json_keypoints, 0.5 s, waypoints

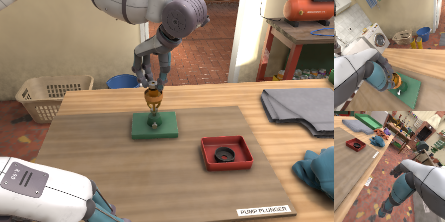R 684 -201 217, 0 0 -100, 100 0 0, 119, tips 21 -14 152, 30 130 154, 6 130 155. L 795 298 187, 0 0 -100, 79 -62 0, 25, tips 20 -34 154, 34 -77 155, 9 -80 156. Camera 812 -402 581, 3 81 -58, 100 -3 0
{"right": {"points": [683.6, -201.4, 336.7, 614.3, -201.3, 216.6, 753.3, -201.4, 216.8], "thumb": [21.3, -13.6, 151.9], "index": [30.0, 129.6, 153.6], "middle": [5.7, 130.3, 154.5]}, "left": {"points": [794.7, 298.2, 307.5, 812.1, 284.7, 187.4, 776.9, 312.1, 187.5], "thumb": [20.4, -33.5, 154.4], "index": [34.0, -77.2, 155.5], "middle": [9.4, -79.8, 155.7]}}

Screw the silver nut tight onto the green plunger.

{"right": {"points": [684.1, -201.1, 336.5, 614.7, -201.0, 216.5, 753.7, -201.0, 216.6]}, "left": {"points": [795.4, 298.7, 307.1, 801.6, 287.0, 187.1, 788.5, 310.9, 187.2], "thumb": [23.5, -54.9, 148.2], "index": [32.7, -70.4, 152.5], "middle": [8.4, -72.9, 151.3]}}
